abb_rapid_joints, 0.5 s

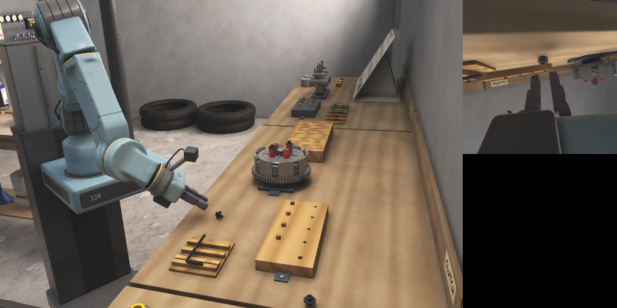R joints 22 42 14 109 68 46 28, 624 21 44, 44 66 -61, -83 55 0, 15. Torso joints 482. Base. Camera 1305 -438 460, -73 59 -35, 64 77 -5
MoveAbsJ [22.4,42.1,13.7,108.8,68.2,46.4,28.4], vmax, fine, tool0;
g_MoveTo 14.6;
Set_torso [482.0];
Set_base [0.0,0.0,0.0];

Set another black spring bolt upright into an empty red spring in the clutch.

MoveAbsJ [21.0,45.5,14.5,107.0,69.8,45.2,25.8], vmax, fine, tool0;
